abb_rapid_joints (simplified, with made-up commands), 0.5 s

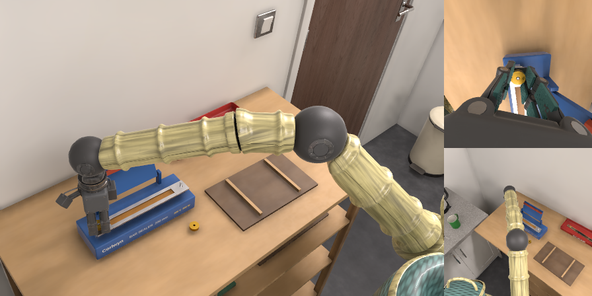R joints 137 -16 28 63 -9 -72 162, 831 185 103, 1 0 -100, 78 -62 0, 23. Torso joints 461. Base. Camera 249 664 1054, 35 -64 -68, -83 -55 9
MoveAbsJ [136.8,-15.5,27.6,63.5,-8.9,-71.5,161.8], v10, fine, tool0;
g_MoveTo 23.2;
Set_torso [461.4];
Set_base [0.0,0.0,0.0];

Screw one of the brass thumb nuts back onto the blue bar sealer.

MoveAbsJ [135.9,-13.9,30.6,63.4,-12.5,-71.9,147.6], v30, fine, tool0;
g_MoveTo 36.4;
Set_base [0.1,0.0,0.0];
